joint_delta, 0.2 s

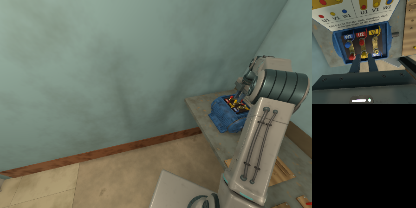R joints 1 42 -10 68 7 70 48, 681 -75 236, 0 -1 -100, -85 -52 0, 20. Torso joints 546. Base. Camera -3 181 750, 64 26 -73, 38 -92 0

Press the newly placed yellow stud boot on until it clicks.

R500499500497500504500500 B500500500
